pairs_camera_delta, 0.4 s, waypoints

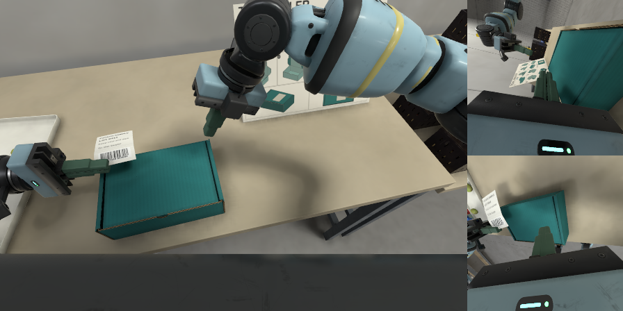R -46 -52 437, -41 57 71, 88 6 46, 0. L -257 21 434, 97 -10 21, -10 61 78, 0. Base. Camera 1298, 0 -54 -84

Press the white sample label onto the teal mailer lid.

R: position x=+0 y=+0 z=+0 grip=+1 | L: position x=+38 y=+50 z=-28 rotation rx=-0.8 ry=+4.8 rz=+6.0 grip=-1 | base forward=+0 left=+0 turn_left=+0.0
